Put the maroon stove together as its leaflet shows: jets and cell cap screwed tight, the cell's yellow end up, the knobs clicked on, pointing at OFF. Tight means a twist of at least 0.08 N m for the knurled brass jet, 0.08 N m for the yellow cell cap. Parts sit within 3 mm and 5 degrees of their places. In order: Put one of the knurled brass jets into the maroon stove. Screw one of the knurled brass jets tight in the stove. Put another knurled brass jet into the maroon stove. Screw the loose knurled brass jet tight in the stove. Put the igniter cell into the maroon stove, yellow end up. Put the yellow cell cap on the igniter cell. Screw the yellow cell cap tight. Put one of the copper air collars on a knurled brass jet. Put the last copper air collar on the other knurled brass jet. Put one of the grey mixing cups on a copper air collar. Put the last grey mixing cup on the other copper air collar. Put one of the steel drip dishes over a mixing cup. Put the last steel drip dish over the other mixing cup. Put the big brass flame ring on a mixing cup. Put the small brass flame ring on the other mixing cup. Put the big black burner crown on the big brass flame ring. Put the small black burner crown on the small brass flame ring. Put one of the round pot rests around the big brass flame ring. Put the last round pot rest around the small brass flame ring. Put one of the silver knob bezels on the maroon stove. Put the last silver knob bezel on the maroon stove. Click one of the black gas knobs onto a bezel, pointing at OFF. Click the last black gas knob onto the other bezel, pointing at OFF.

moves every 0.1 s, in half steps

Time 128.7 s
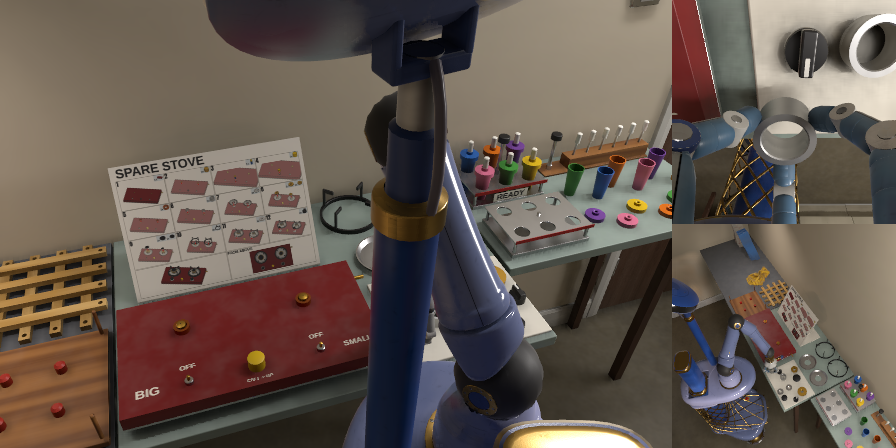C539 R537712444500600501597500476040t500473646i524515646m476514646e520583403

R386442505498482499500
R369454506498480499500e456498435
R364462506500478500500e454508447
R362472505500478500500
R361476504500478500500
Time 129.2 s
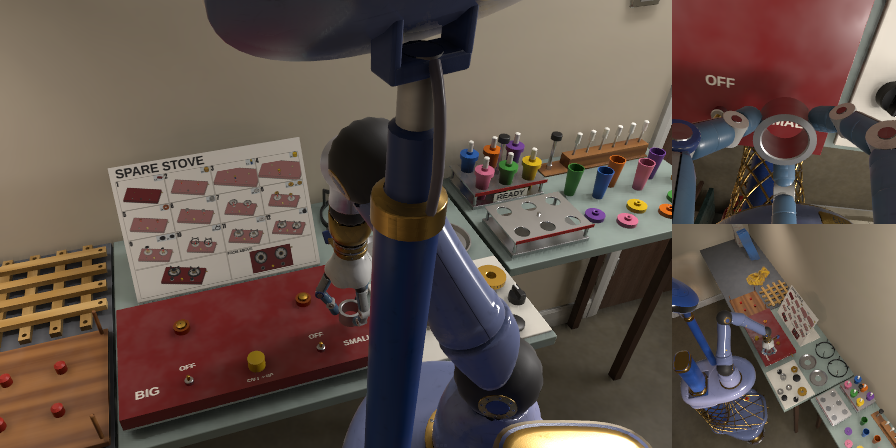C539 R502702445501600500600499495040t500473646i524515646m476514646e510582387

R360480506499478502500
R360484506499478502500
R360488506499478502500
R360488506499478502500
R360490506501478503500
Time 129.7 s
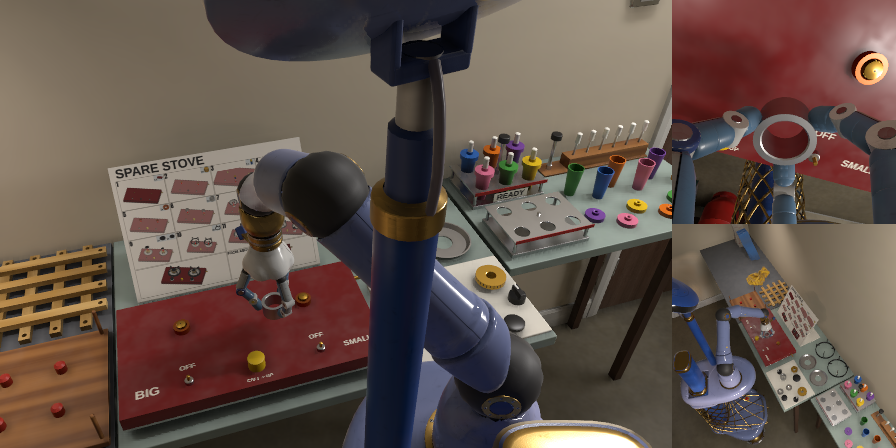C539 R465698446501600500599499514040t500473646i524515646m476514646e497591383

R360492506501478503500e446556507
R357494507501478503500i487489495m514493495e445564513
R360496506501478503500e447570523
R375498507500480504500e457568530
R394500504500482504500
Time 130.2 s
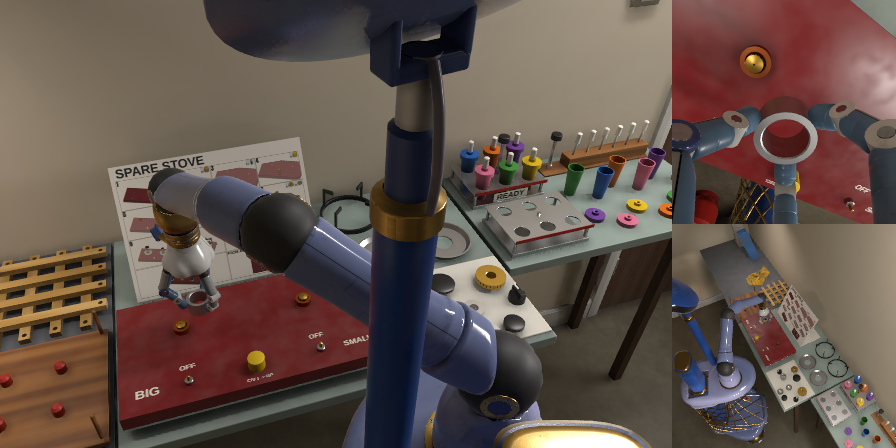C539 R433697446501600500595499532040t500473646i526514647m477515646e483608387

R425500504501488503500i485490494m511492495
R452502503499492502500
R478500505
R494500504
R500500500
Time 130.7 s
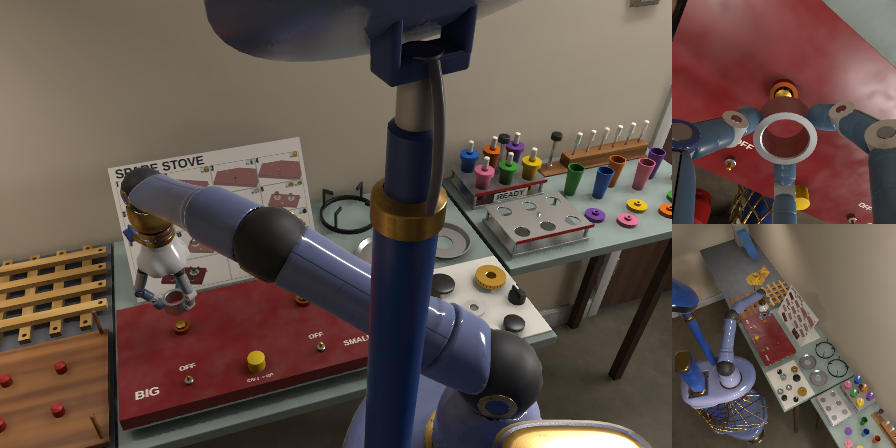C539 R422697446501600500593499538040t500472647i525514647m477514646e479616392

R500500500501500503500
R500500500
hold
R500500500
R500510500
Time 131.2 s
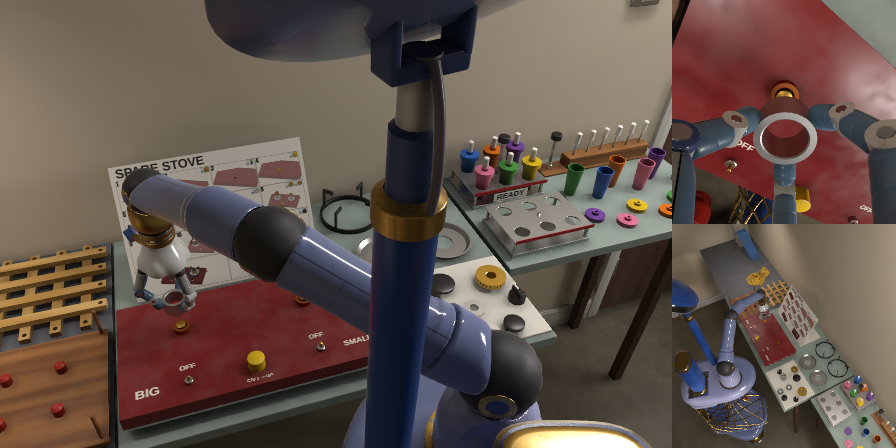C539 R422697446500600500593500538040t500472647i525514647m477514646e480616392

R500522500
R501538498i484491494m511492495
R500548500
R500544500
R502534501
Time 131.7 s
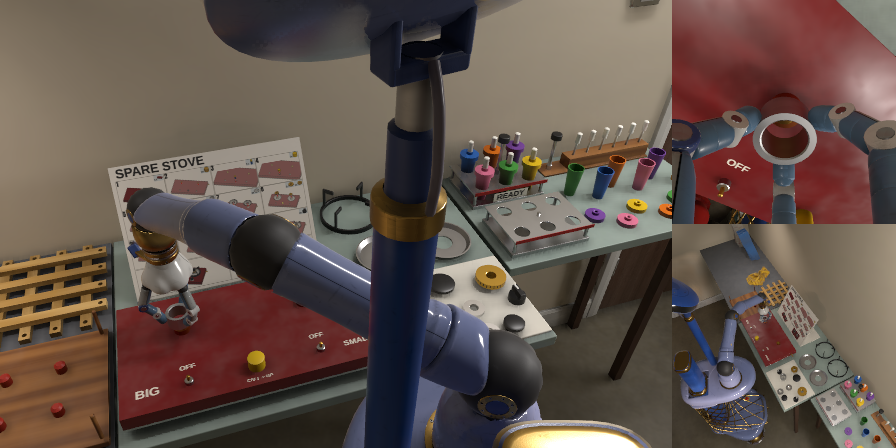C539 R422708446500600500593500538040t500472647i524515647m476514646e478619392

R502526501
R500522500
R500520500
R501516498
Ri486490494m513493495
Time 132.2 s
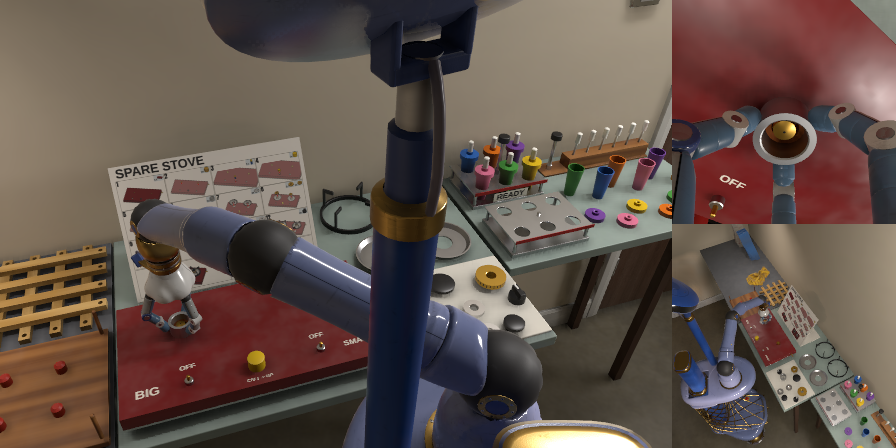C539 R422713446500600500593500538040t500472647i524515647m476514646e477622393

hold
hold
R500500500t500509497i490492496m510494496
Rt500503499i496497499m503498499
Rt500499500i500501500m499500500
R500496500t500499500i501501500m499501500
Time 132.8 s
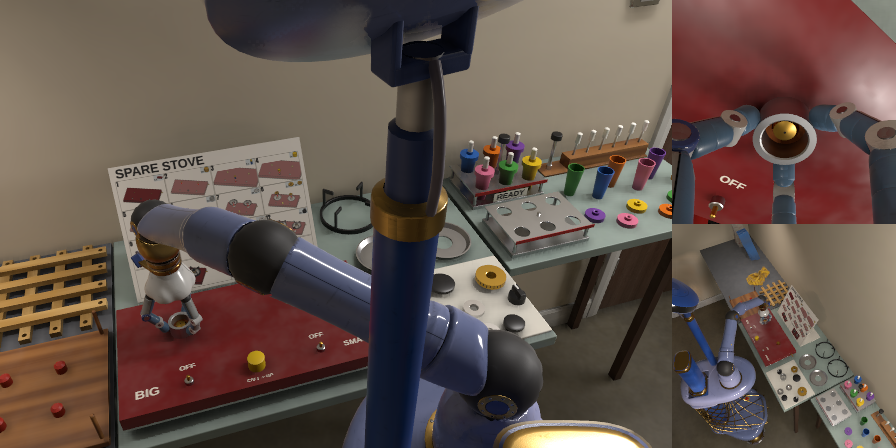C539 R422713446500600500593500538043t500471647i526516647m474515646e477622393

R500484500t500498500i502501500m499501500
R502470501t500498500i502501500m498501500
R514456502500498500500t500494500i505502500m495503500
R532450502498494499500t500494500
R568458506498490499500
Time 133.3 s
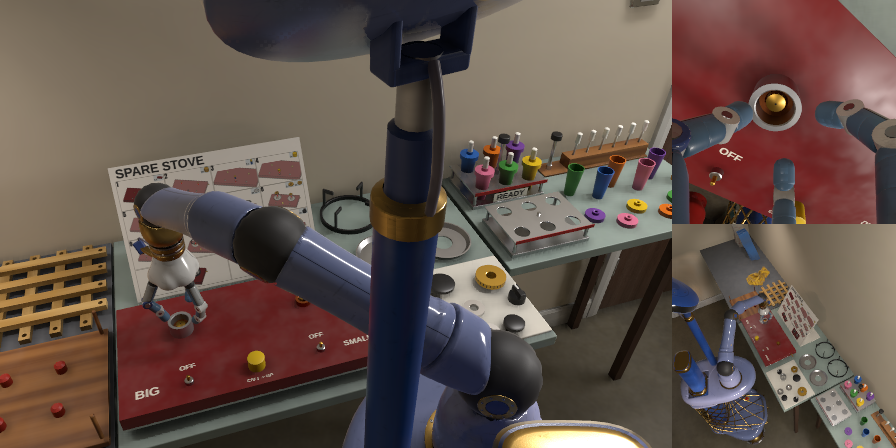C539 R426703447500600500591500540054t500465647i530518647m470518646e479616392

R601474511500486500500m498501500e537428482
R625488513500482500500e544426486
R634496516500478500500e550432497
R639504516499478497500
R639508516499478497500
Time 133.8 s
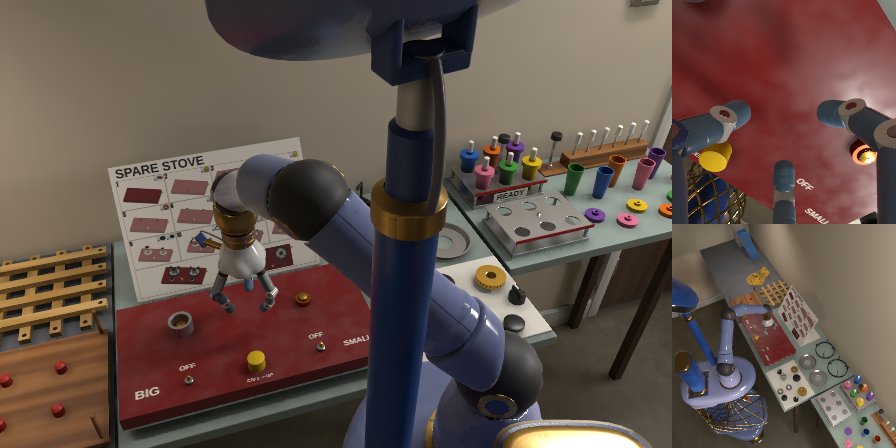C539 R459702451499600500583501555057t500464647i531518647m469518647e492597390

R639510516499480497500
R639512516501480498500
R639514516501478498500
R639514516499478497500
R639516516498480499500
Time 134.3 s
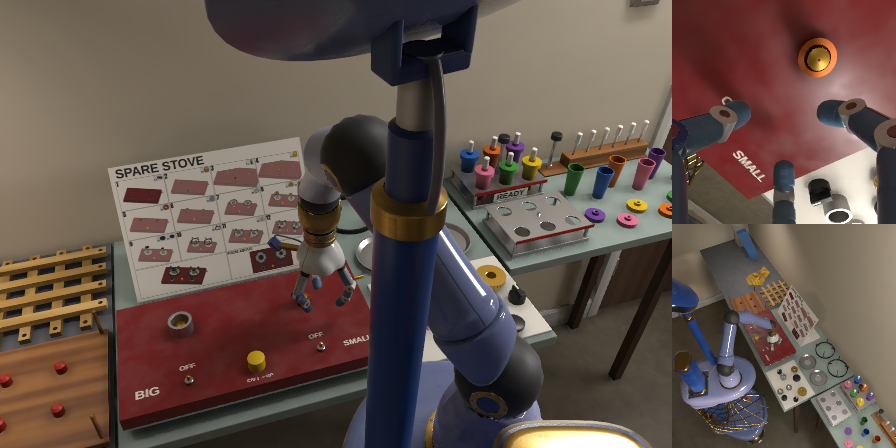C539 R495705456500600500571500570057t500464647i531518647m468518647e507587397

R637516515500480500500
R639518516501480498500e551490538
R637518515501480498500e550494539
R635520514501480498500e554498544
R634518513500480500500e558502546
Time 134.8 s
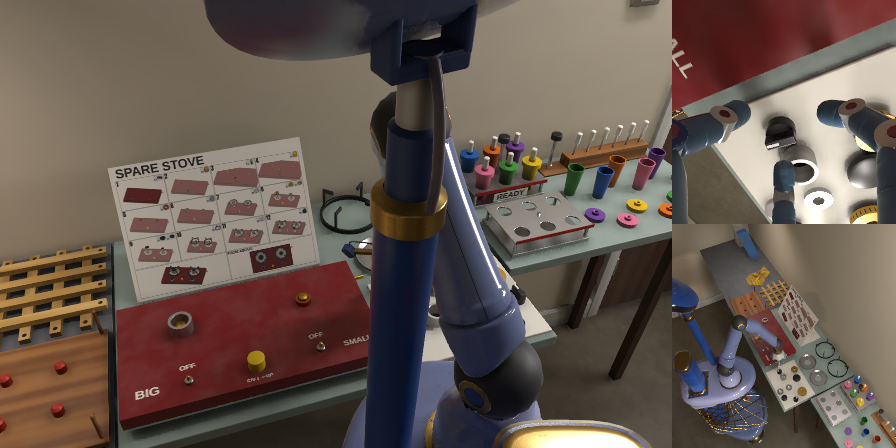C539 R531710460499600500557500582057t500464647i531518647m468518647e522584407

R622518514500482500500e554506544
R601516511501484498500e548508539
R573510509501488498500
R545506504
R521502503501498498500
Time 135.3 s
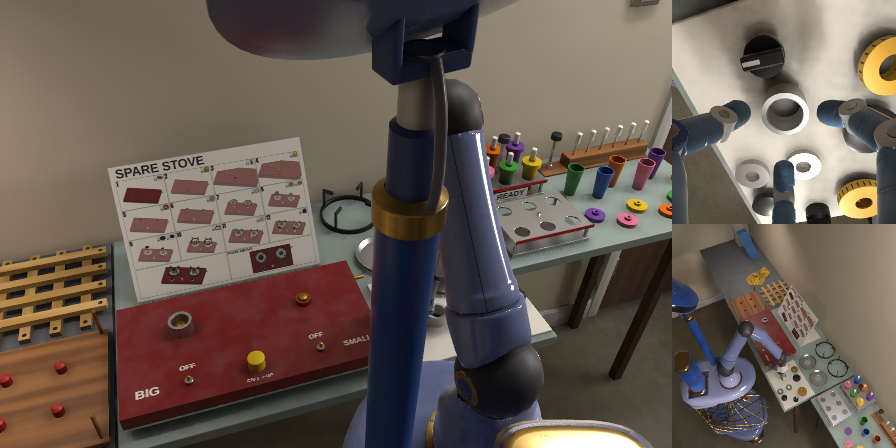C539 R552713462499600500549500587057t500464647i531518647m468518647e534585416

hold
R500500500
hold
R500502500
R500512500
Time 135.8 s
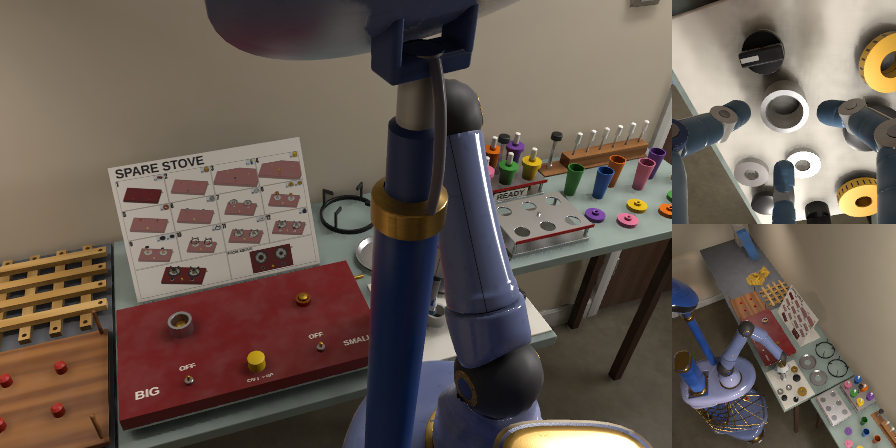C539 R552714462500600501548500588057t500464647i531518647m468518647e534585416

R500526500
R500540500
R500544500t500503500i496498499m502499500
R500538500t500506500i495497499m504498500
R500526500500500500500i495497500
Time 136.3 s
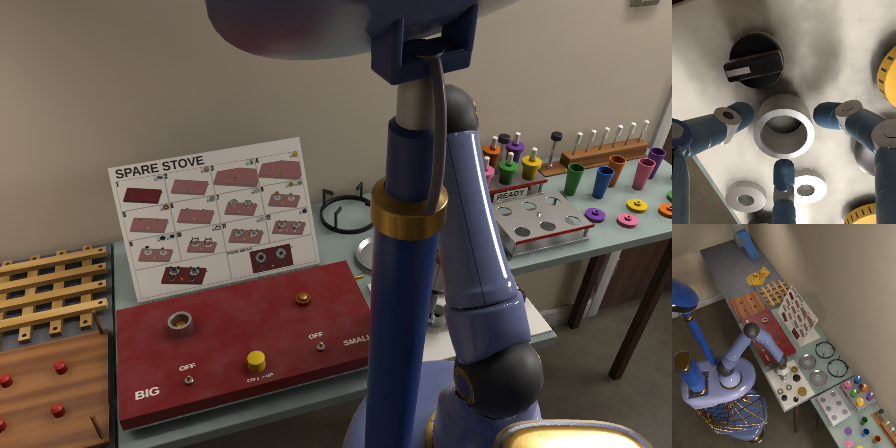C539 R552723462500600500548500588050t500468647i528516646m471517646e535590423

Rt500506500i496497500m504498500
Rt500506500i496498500m504498500
R500500500t500506500i495497500m504498500
Rt500500499i499500500m501499500
Rt500505498i494496498m505497498
Rt500509496i489493495m510494496
Rt500513495i486491493m514492494
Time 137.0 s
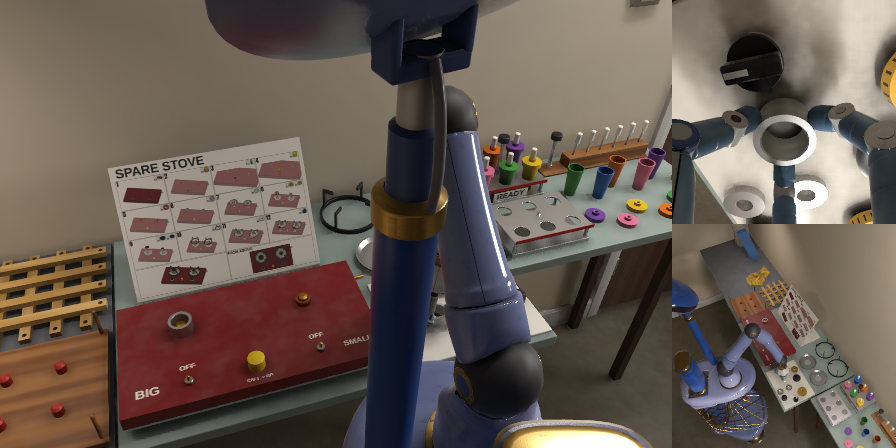C539 R552724462500600500548500588041t500473646i524514646m474515646e535591424

Rt500512496
R500498500i487492494
R498486499i487492495
R494472499m513492495
R479452501
